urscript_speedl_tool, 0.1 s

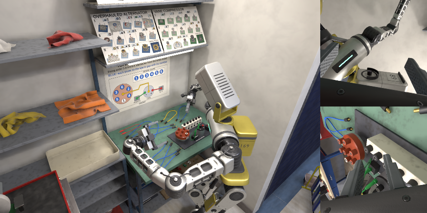R 221 901 1415, -31 68 -66, 25 73 63, 32. L -5 698 875, 72 13 68, -39 -74 55, 110. Base. Camera 1043, 0 52 86, 100 1 0

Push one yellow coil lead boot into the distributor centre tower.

speedl(in_tool([0.112, 0.059, -0.008, -0.11, 0.09, -1.00]), a=5) # right
rq_move(180) # right
speedl(in_tool([0.000, 0.000, 0.000, 0.00, 0.00, 0.00]), a=5) # left
rq_move(0) # left
set_base([0.000, 0.000, 0.00])
